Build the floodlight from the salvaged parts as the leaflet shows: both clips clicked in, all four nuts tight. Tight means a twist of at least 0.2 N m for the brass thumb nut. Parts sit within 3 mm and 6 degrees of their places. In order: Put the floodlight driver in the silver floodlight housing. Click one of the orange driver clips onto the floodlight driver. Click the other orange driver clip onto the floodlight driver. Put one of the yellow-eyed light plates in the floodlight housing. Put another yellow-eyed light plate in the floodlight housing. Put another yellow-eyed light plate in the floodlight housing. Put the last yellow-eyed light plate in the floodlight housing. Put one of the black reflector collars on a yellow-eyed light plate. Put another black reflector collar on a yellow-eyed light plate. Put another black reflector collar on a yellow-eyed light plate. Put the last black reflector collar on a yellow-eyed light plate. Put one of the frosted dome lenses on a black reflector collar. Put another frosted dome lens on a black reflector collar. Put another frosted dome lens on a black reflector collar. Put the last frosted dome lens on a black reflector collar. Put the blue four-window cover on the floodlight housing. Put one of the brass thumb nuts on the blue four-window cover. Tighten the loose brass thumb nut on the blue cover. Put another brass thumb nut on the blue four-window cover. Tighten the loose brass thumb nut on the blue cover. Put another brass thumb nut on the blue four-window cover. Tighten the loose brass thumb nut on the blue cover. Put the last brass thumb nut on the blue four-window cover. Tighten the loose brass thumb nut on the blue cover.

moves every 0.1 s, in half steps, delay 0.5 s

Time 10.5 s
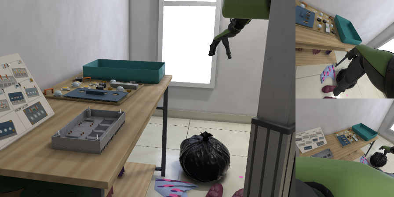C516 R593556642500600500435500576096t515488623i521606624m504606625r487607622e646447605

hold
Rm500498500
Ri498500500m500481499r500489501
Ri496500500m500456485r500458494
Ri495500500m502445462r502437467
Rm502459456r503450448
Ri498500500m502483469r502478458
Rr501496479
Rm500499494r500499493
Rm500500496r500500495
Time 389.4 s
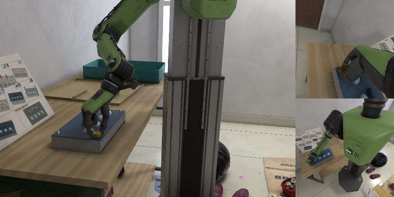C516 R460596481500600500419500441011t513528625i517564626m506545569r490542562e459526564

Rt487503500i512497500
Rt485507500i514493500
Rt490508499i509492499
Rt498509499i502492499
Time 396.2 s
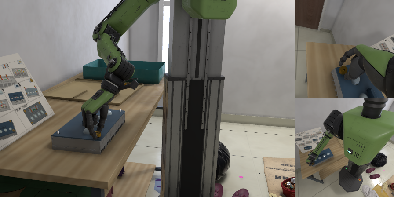C516 R460596481500600500419500441003t500534624i530559625m506545569r490542562e459526564

Rt511506498i494495497
Rt511507498i493494498
Rt512508497i494494497
Rt511509497i494493497
Rt509510497
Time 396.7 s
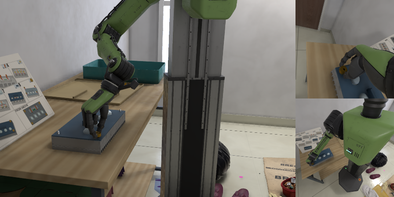C516 R460596481500600500419500441004t503533624i527560625m506545569r490542562e459526564

Rt504500500i497501500
R503500499t502497499i499504500
Rt501496499i499505500
Rt498498500i503503500
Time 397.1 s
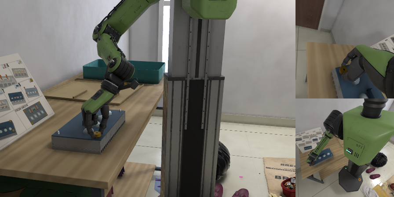C516 R460596481500600500419500441011t510528624i519564625m506545569r490542562e459526564

Rt491500500i509500500
Rt486505500i514496500
Rt486508500i514493500
Rt493508500i507492500
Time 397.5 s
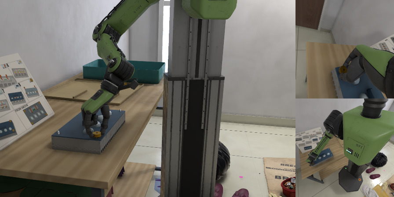C516 R460596481500600500419500441015t514526624i515567625m506545569r490542562e459526564

Rt501509500i499491499
Rt507511499i494490498
Rt508510499i494491497
Rt509506499i496494498
